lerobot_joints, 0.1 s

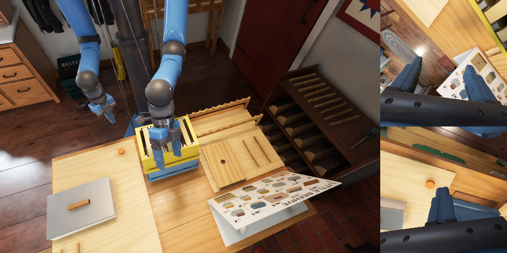R joints 4 -22 124 7 -92 -33, 334 -208 173, 18 10 -98, -50 87 0, 0. L joints -25 32 82 -9 -80 59, 682 -28 330, 56 -8 -83, -46 80 -39, 74. Torso joints 829. Base. Camera 945 -75 921, -51 22 -83, 35 94 4
{"right_j1.pos": 4.2, "right_j2.pos": -22.4, "right_j3.pos": 124.0, "right_j4.pos": 6.7, "right_j5.pos": -91.6, "right_j6.pos": -33.5, "right_grip.pos": 0, "left_j1.pos": -25.2, "left_j2.pos": 31.6, "left_j3.pos": 81.7, "left_j4.pos": -9.3, "left_j5.pos": -80.3, "left_j6.pos": 59.4, "left_grip.pos": 79, "t1.pos": 828.8, "forward.pos": 0.0, "left.pos": 0.0, "turn_left.pos": 0.0}

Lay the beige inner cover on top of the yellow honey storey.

{"right_j1.pos": 4.2, "right_j2.pos": -22.5, "right_j3.pos": 124.1, "right_j4.pos": 6.7, "right_j5.pos": -91.6, "right_j6.pos": -33.5, "right_grip.pos": 0, "left_j1.pos": -22.3, "left_j2.pos": 32.8, "left_j3.pos": 79.0, "left_j4.pos": -7.6, "left_j5.pos": -77.9, "left_j6.pos": 66.4, "left_grip.pos": 79, "t1.pos": 828.7, "forward.pos": 0.0, "left.pos": -0.1, "turn_left.pos": 0.0}
